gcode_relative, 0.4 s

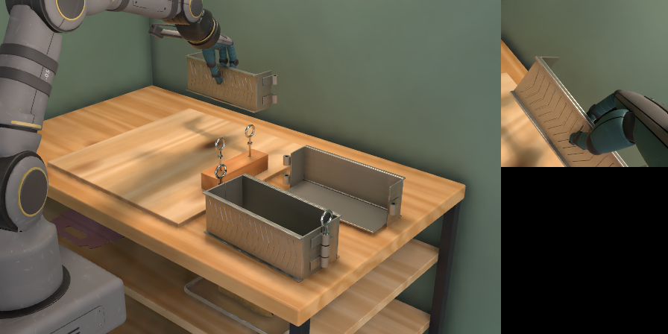R 631 135 149, 15 2 -99, 98 11 15, 0, tips 15 35 104, 18 45 105, 3 43 103. Base. Camera -358 -805 600, 68 59 -43, 66 -75 0

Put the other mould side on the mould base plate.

G91 G1 X-31.3 Y-56.6 Z25.3 A0.0 B0.0 C0.2 S0.0
